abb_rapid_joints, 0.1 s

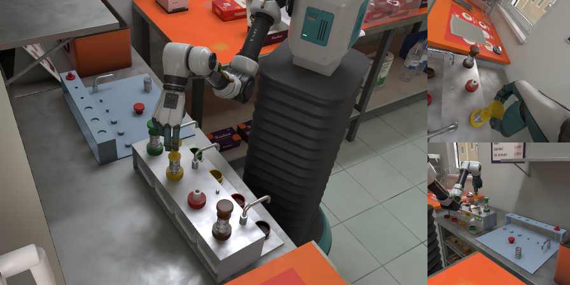R joints 41 -4 97 10 -102 -16, 579 -170 1052, 0 0 -100, 92 38 0, 34, tips 14 23 124, 24 71 125, 7 72 125, -10 43 56, -22 41 51. Torso joints 395. Base. Camera 1294 336 1834, -66 -35 -67, -53 85 7
MoveAbsJ [41.0,-3.5,97.5,10.1,-102.3,-16.0], vmax, fine, tool0;
g_MoveTo 33.8;
Set_thumb [14.1,23.2,124.0];
Set_index [24.3,71.5,124.9];
Set_middle [6.9,72.4,124.7];
Set_ring [-9.8,43.0,55.6];
Set_little [-21.7,41.5,51.3];
Set_torso [395.1];
Set_base [0.0,0.0,0.0];

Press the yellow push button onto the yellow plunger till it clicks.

MoveAbsJ [40.8,-3.6,97.9,10.0,-102.6,-15.9], vmax, fine, tool0;
g_MoveTo 19.1;
Set_thumb [17.6,55.2,112.9];
Set_index [21.8,54.3,120.1];
Set_middle [6.2,55.3,118.7];
Set_ring [-10.0,42.4,56.0];
Set_little [-21.4,41.5,51.4];
Set_base [-0.1,0.0,0.0];
